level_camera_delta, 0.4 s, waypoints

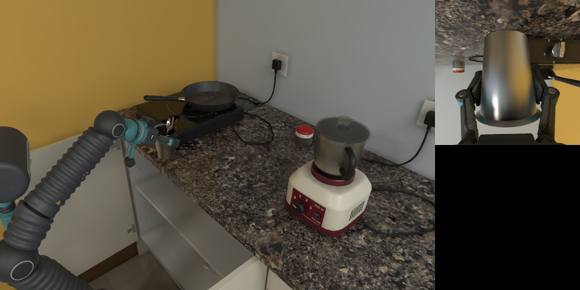R -156 552 897, 51 57 64, -78 0 62, 64. Camera 1561, 0 54 84, 100 -1 0

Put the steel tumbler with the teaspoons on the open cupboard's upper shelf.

R406558483500478501490
